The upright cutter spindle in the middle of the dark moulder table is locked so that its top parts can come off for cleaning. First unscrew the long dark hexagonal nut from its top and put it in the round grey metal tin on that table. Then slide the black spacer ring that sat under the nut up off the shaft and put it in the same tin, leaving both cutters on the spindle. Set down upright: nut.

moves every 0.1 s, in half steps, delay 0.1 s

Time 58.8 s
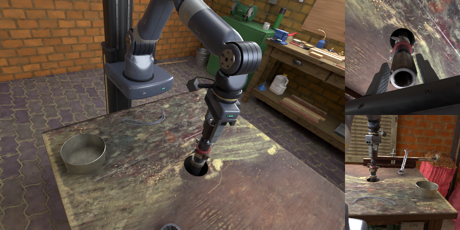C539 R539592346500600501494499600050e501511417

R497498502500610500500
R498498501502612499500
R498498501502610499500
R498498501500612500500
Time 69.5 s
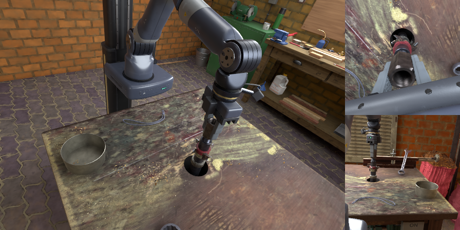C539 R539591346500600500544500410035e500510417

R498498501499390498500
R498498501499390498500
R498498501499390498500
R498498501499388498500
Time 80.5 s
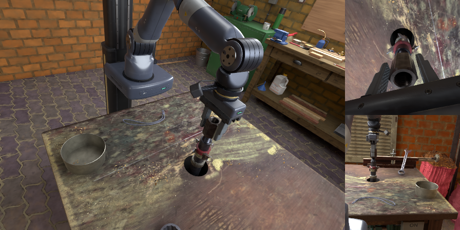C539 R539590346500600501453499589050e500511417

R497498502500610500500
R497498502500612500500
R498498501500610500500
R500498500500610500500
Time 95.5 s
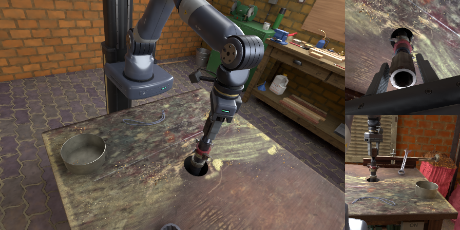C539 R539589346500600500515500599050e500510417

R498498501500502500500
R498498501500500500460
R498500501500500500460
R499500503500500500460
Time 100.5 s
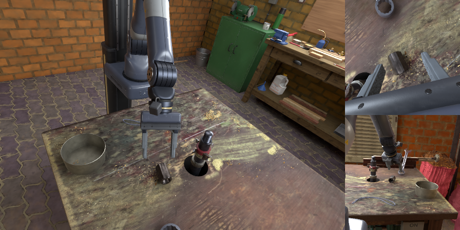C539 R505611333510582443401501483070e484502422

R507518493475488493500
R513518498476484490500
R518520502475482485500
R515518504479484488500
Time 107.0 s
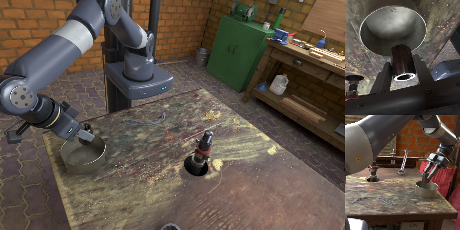C539 R450606345534582546419500559040e451532395

hold
hold
hold
R502496503
hold
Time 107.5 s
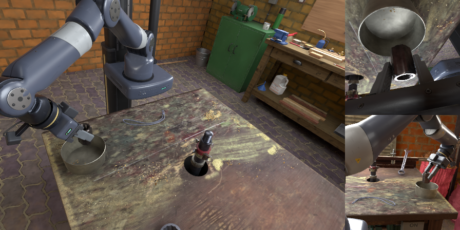C539 R450606345534582547419500559040e451532395

hold
hold
R508514504
R512534506
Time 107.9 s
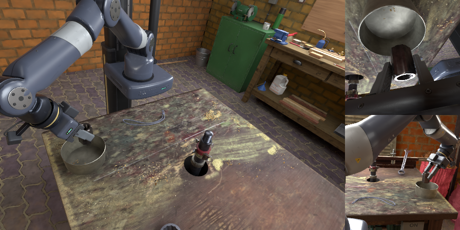C539 R450606345534582546419500559040e451532395

R509554506
R503562505
R502556503
R501540502
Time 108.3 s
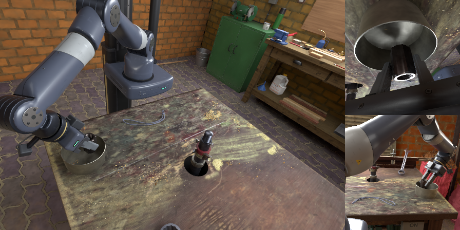C539 R452618346534582547419500558040e451535393

R499526503
R499518503
hold
hold
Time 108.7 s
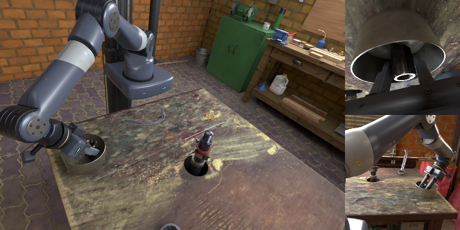C539 R452623346534582547419500559040e451538391

R499508503500500500510
R499508503500500500508
R501504502
hold
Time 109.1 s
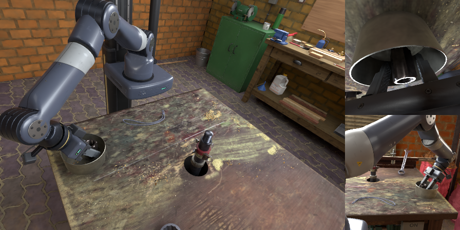C539 R452625346534582547419500559048e451539391

hold
hold
R499478503
R501456502
R500434500
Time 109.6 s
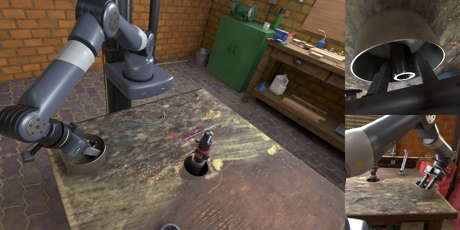C539 R452622346534582547419500558048e451538392

R504420502497498499500
R522424504490494502500
R545436505479488505500
R563454507473484507500
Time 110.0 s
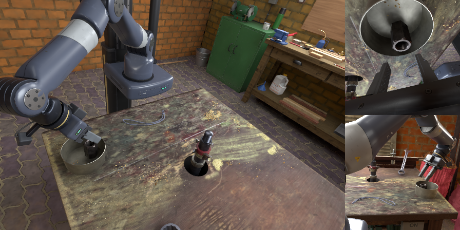C539 R455606346531585543417502556048e453529396

R569466505469484507512
R572472506466482507500
R572472506466482507500
R572470506467482508500
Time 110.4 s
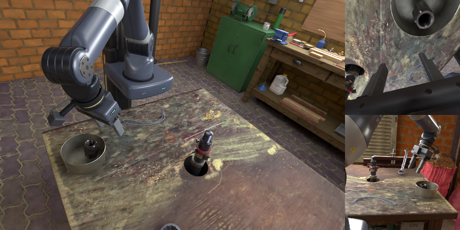C539 R470599347522594525410510543060e464513408

R574470505467482508500
R574470505467482506500
R572470506467480506500
R572468506466482507500
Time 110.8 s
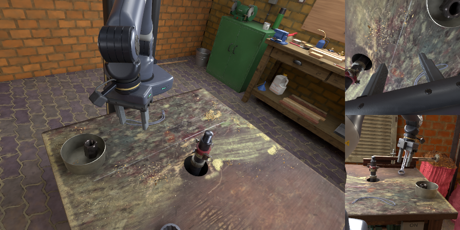C539 R486593348515599503405513527060e473502421

R574468505466482507500
R574468505467482508500
R574470505469482507500
R578470504467482506500
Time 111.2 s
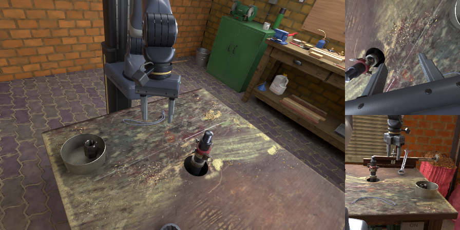C539 R505586349509597477401511508060e480494436

R579472506467482506500
R583476508466480507500
R591484508466480507500
R595496507469482507500
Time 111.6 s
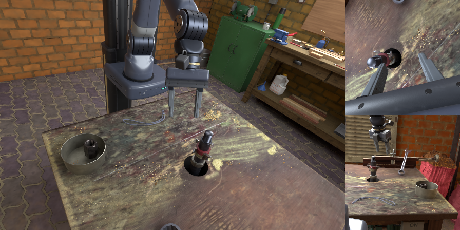C539 R523581350509589455401506491060e485492444

R591512505470484506500
R572540499476488504500
R543566492487492502500
R517576486
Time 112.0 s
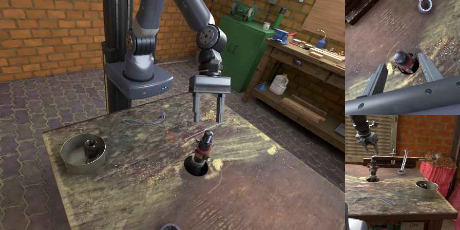C539 R539589349510580441402500482060e493495440

R504572485
R500554483
R500532486
R499514491
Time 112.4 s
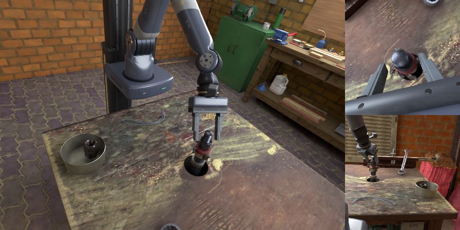C539 R540601346511580441402500482060e497499434

hold
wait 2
R498500501
R498500501500500500460
R498500501500500500460
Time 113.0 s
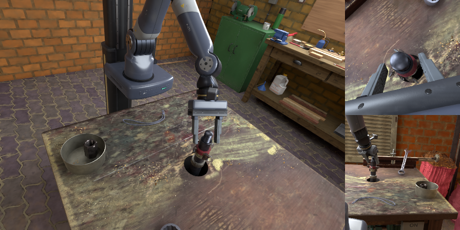C539 R540602345511580441402500482060e498500432

R498498501500500500460
R498498501500500500460
R498498501500500500460
R500498500499500498465
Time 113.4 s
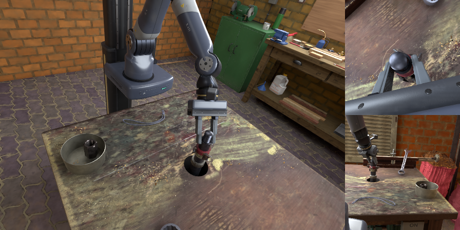C539 R539602345510580441402499482034e498500432

R500496500
R500482500
R500464500
R500448500
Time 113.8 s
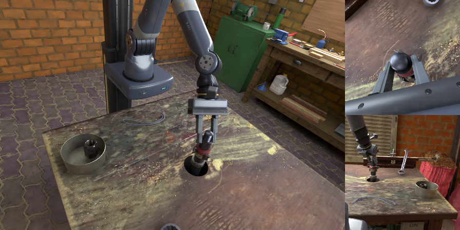C539 R539600345510580441402500482034e497499433

R500444500
R500440500
R500440500
R499442498
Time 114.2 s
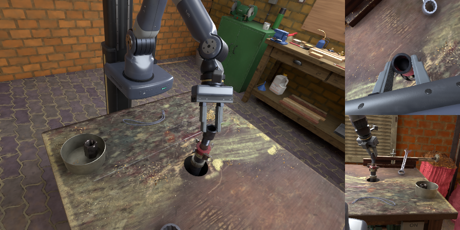C539 R539588345510580441402500482034e494496438

R492446498
R465460495500508500500
R437476493500516500500
R413494490500520500500
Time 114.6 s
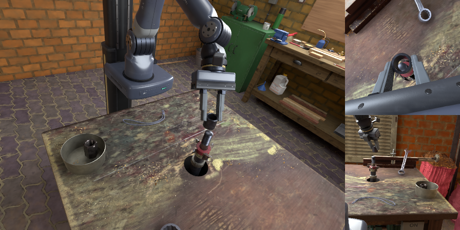C539 R535578345509580441401500486034e490493442

R399504487498524501500
R396516487500526500500
R396524487500526500500
R399530487500524500500
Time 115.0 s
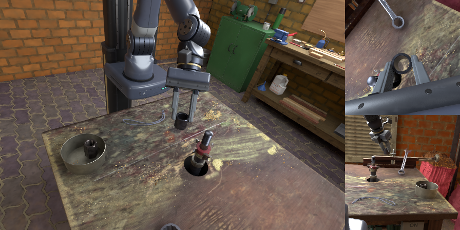C539 R513580342498580440400501504034e484492443

R397532489498524501500
R397532489498524501500
R398530490500524500500
R398530490500524500500
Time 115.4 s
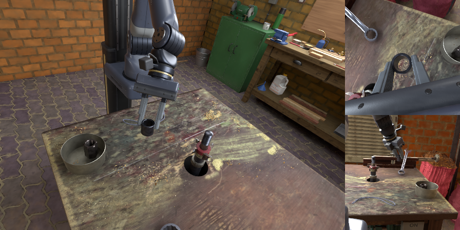C539 R491588339488580441402500521034e480492440

R398532490500526500500
R397532489501526502500
R398532490501524502500
R398532490500524500500
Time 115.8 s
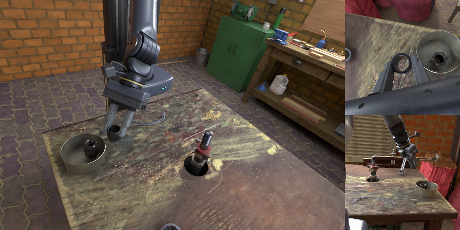C539 R469595337477580445408500539034e476494434

R401534491498524501500
R415536490498522501500
R429536493500518500500
R449530496500512500500
